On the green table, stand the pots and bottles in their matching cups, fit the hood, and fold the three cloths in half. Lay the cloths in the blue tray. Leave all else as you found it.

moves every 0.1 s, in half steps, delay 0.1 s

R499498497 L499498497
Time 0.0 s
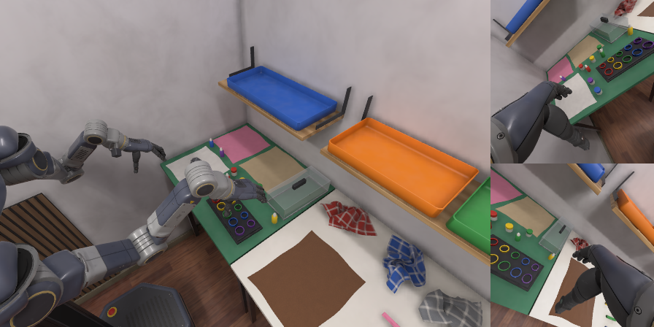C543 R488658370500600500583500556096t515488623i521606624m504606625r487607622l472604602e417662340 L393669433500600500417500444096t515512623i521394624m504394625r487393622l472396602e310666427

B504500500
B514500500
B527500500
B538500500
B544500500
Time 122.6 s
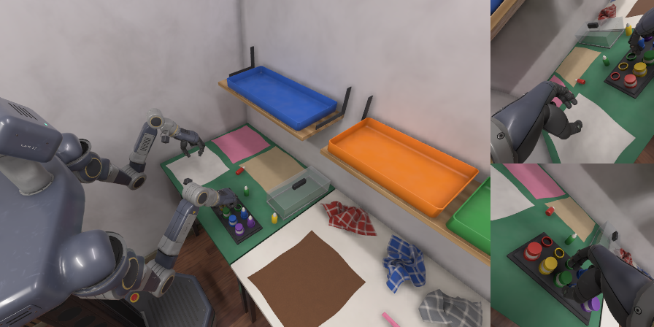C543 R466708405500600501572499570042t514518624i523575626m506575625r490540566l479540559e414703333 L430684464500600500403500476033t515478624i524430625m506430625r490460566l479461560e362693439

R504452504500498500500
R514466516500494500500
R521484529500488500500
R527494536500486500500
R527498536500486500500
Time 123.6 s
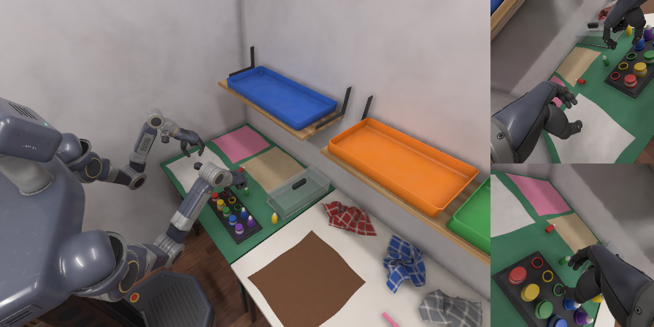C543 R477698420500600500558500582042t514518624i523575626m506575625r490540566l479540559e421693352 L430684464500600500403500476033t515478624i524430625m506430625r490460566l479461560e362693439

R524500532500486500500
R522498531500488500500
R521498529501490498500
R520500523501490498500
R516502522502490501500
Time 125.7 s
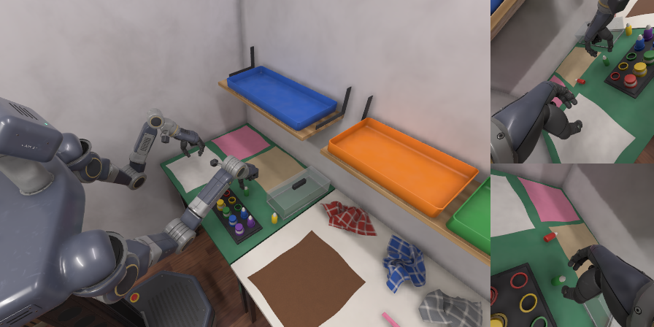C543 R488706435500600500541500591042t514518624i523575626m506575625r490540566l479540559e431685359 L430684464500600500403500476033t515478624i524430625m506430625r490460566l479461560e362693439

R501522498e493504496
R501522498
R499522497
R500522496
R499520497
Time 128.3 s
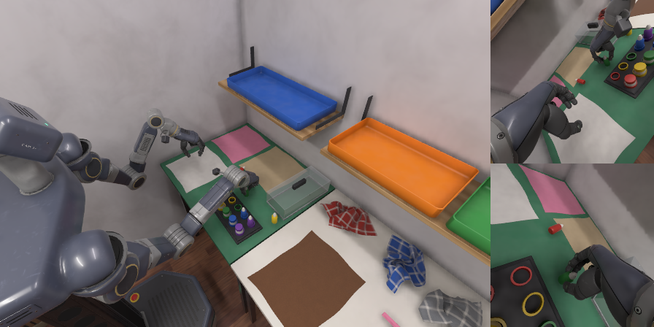C543 R488717435500600500541500591018t515528625i524560626m506561626r490540565l479540559e429688356 L430684464500600500403500476033t515478624i524430625m506430625r490460566l479461560e362693439

Rt501509498i499493498m500496498r500500497
Rr500500497l501501498
Rt501510498r500500497l501501498
Ri498493498r500500497l500501498
Rr500500497l500500498
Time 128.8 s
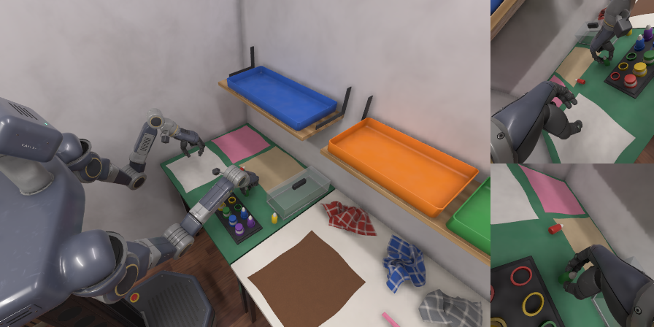C543 R488717435500600500541500591017t515528625i525560626m507560625r490540560l479541555e429688356 L430684464500600500403500476033t515478624i524430625m506430625r490460566l479461560e362693439

Rt502511497l500500498
R499496497r500501498l500501498
R499490497
R501480498t502511497i499492497l500501499
R501474498t502512497r499501499
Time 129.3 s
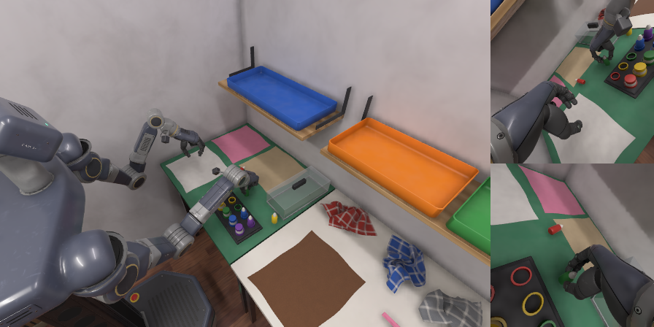C543 R488716435499600500541500591017t515528624i524560626m507560625r491541557l478542552e429688356 L430684464500600500403500476033t515478624i524430625m506430625r490460566l479461560e362693439

R499466497
R498458495r500501499l500500499
R496454491r500502499
R493454483500498500500m499496499
R487468469500494500500t503513497
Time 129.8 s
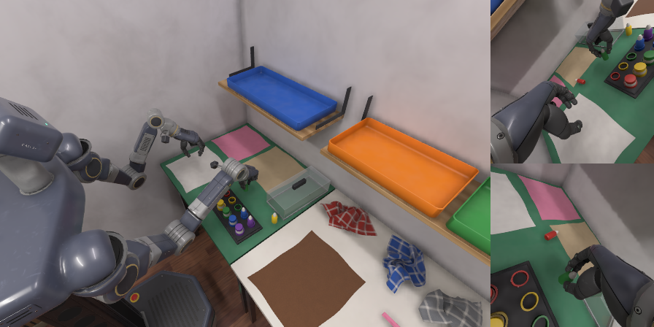C543 R487706434500600500541500591017t515528624i525560626m507560625r490543556l478542551e430686358 L430684464500600500403500476033t515478624i524430625m506430625r490460566l479461560e362693439

R482486455500494500500
R480496450501494503500
R480498454501494503500i497491497
R483500458499494502500
R483500462499494502500e488512487
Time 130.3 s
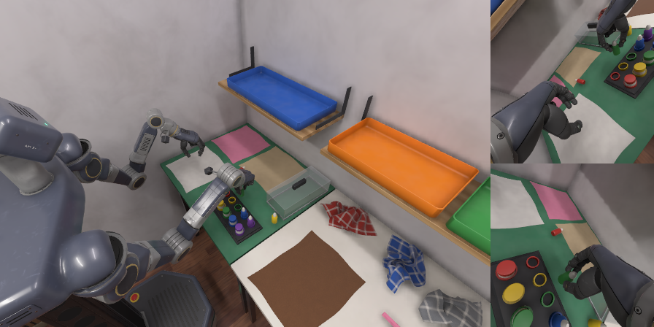C543 R483703422499600501536500593016t516528625i524560626m506560625r490543556l478542551e428690354 L430684463500600500403500476033t515478624i524430625m506430625r490460566l479461560e362693439

R486500466499496502500
R487502469499496502500
R489508472
R493514479500498500500
R496516487t501512497i499490497
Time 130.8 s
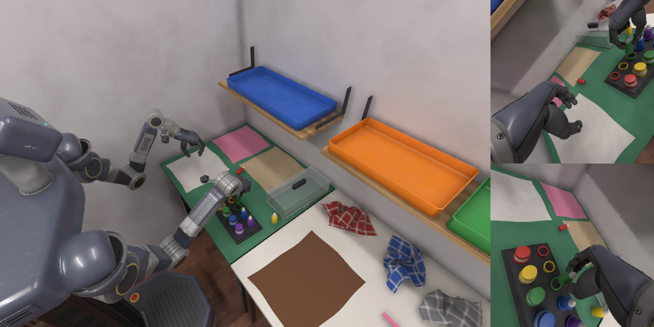C543 R479704414498600500532501595016t516528625i523560626m506560625r490543556l478542551e425694349 L430684464500600500403500476033t515478624i524430625m506430625r490460566l479461560e362693439

R497516492500498500500
R498516495
R500514496
R499508497
R499504497
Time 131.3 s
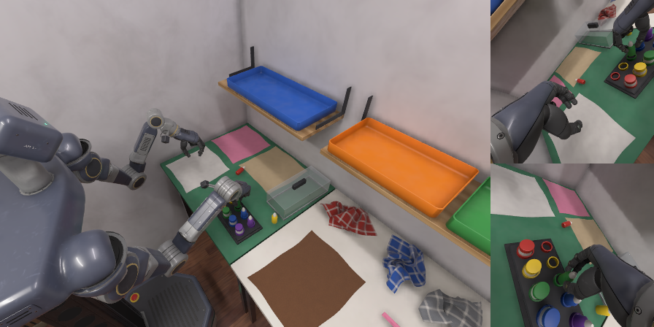C543 R479709413498600500531501595016t515528625i524560626m506560625r490543556l478542551e424697346 L430684464500600500403500476033t515478624i524430625m506430625r490460566l479461560e362693439

hold
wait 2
R500500500
R500502500
R500506500
R498508499
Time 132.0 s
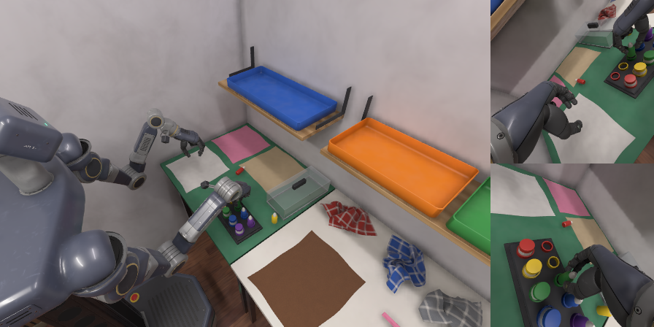C543 R479709413498600500531501595016t515528625i524560626m506560625r490543556l478542551e424697346 L430684464500600500403500476033t515478624i524430625m506430625r490460566l479461560e362693439

R499510497
R499510497
R499508497
R499508497502500501500
R499506497
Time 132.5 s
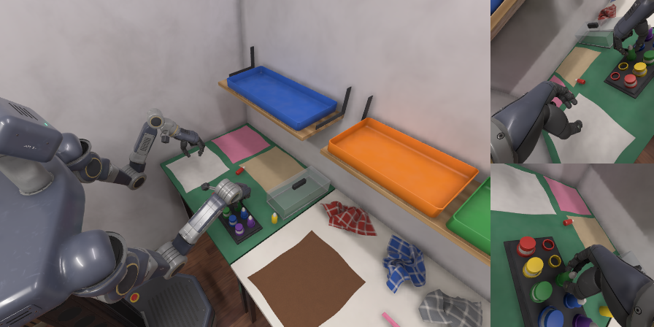C543 R479712413498600500531501595016t515528625i524560626m506560625r490543556l478542551e423698344 L430684464500600500403500476033t515478624i524430625m506430625r490460566l479461560e362693439

R499504497
R499502497
hold
hold
Rt500506498i499495498m500499499
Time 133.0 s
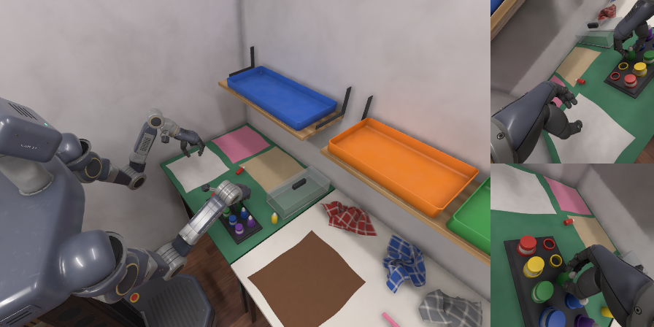C543 R479713413498600500531500595016t515528625i524560626m506560625r490543556l478542551e423698344 L430684464500600500403500476033t515478624i524430625m506430625r490460566l479461560e362693439

Rt501500500i500500501m500499500
Rt500499500i500502500m500502500
Rt500498500i500503500m500503500
Rt500497500i500504499m500504500
Rt500493500i500510499m500509500r500499502l500499501
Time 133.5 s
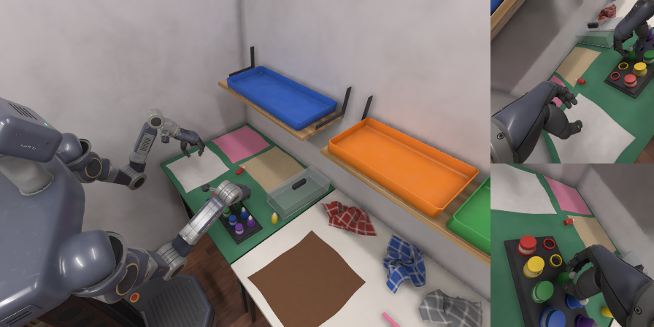C543 R479713413498600500531500595020t515526625i524562626m506561625r490543556l478542551e423698344 L430684464500600500403500476033t515478624i524430625m506430625r490460566l479461560e362693439

Rt500496500m500508500r500496504l501497503
Rt500499500i499505500r500499505l500499504
Rr500499503l500499503
Rr500501504l501499505
hold
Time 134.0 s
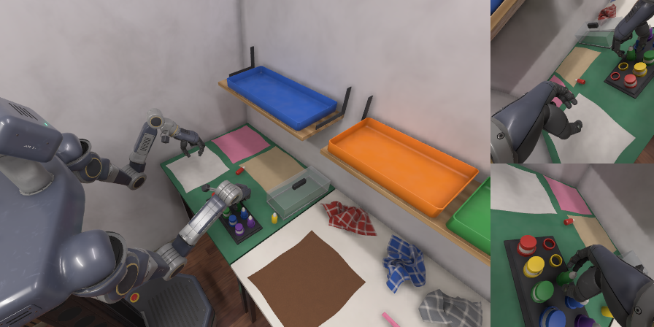C543 R479714413498600500531500595034t515522625i524571625m506570625r490541561l478540554e423698344 L430684464500600500403500476033t515478624i524430625m506430625r490460566l479461560e362693439

Rr500501503l501500504
Rr500500502
Rm501500500
Rr500499501
R501498498t500497500i500503500m500504500r500499501
R501492498
R499484497
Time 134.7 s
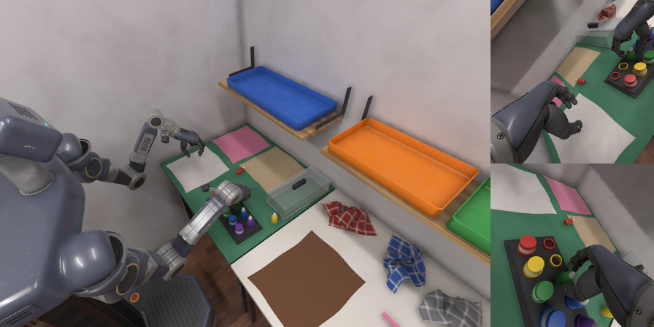C543 R479713414498600500531500595035t515522625i524572625m507572625r490541565l479539560e423698344 L430684464500600500403500476033t515478624i524430625m506430625r490460566l479461560e362693439

R499478497
R499470497
R499462497
R501454498
R501450498
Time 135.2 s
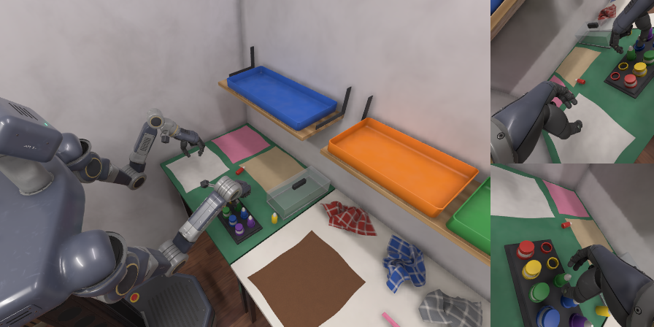C543 R479707413498600500531500595040t515519625i524574625m506575625r490540566l479539560e424696346 L430684464500600500403500476033t515478624i524430625m506430625r490460566l479461560e362693439

R502456496500506500500
R508468493500516500500
R515480492500524500500
R519492489500526500500e494494508
R519498489500528500500
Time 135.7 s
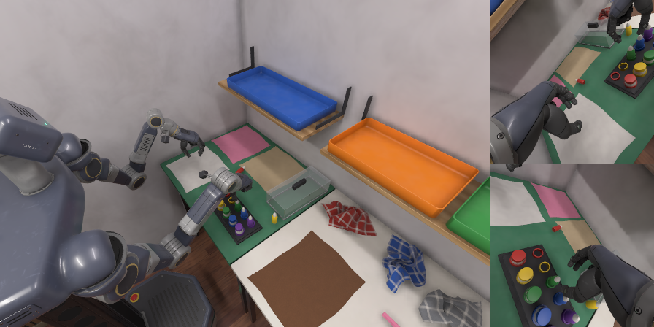C543 R481697413498600501541500591040t515519625i524574625m506575625r490540566l479539560e426693351 L430684464500600500403500476033t515478624i524430625m506430625r490460566l479461560e362693439

R519500489498528499500
R517500488498528499500
R517498488500528500500
R519498489500528500500
R519498489501528498500
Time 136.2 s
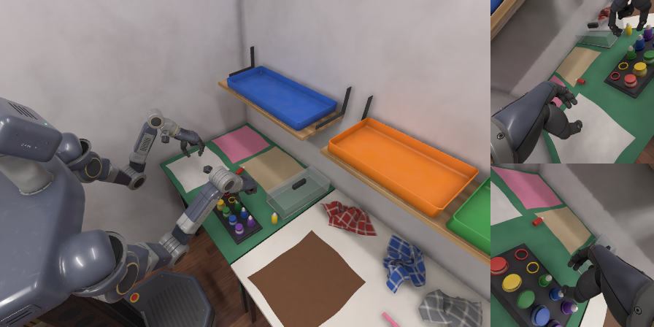C543 R486697410498600500564501577040t515519625i524574625m506575625r490540566l479539560e424693351 L430684464500600500403500476033t515478624i524430625m506430625r490460566l479461560e362693439

R519500489501528498500
R519500489498528499500
R518498491498528499500
R518498491500528500500
R519498489500528500500
